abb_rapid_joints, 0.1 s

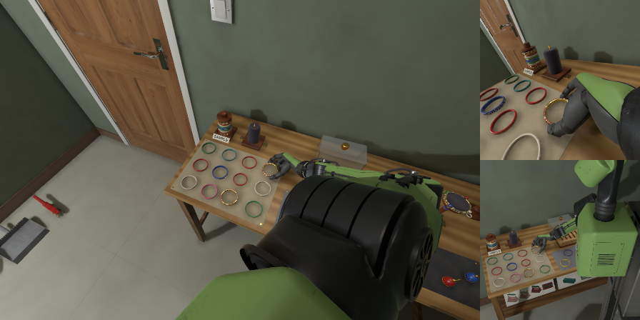R joints -33 52 73 15 113, 342 -496 13, 50 50 -70, 70 -71 -1, 41, tips 16 9 125, 15 86 126, 6 44 66, -10 41 59. Torso joints 772. Base. Head -46 54. Camera 101 -54 736, 41 -43 -80, -72 -69 0
MoveAbsJ [-33.2,52.1,73.0,14.7,112.7], vmax, fine, tool0;
g_MoveTo 41.3;
Set_thumb [16.1,8.9,124.7];
Set_index [15.2,86.4,125.7];
Set_middle [6.5,44.0,65.7];
Set_ring [-9.8,41.3,58.6];
Set_torso [771.8];
Set_base [0.0,0.0,0.0];
Set_head [-46.3,53.5];

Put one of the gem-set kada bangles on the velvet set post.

MoveAbsJ [-33.3,52.4,73.2,14.8,112.9], vmax, fine, tool0;
g_MoveTo 26.8;
Set_thumb [16.4,12.9,124.7];
Set_index [15.6,80.6,125.7];
Set_middle [6.5,44.0,65.5];
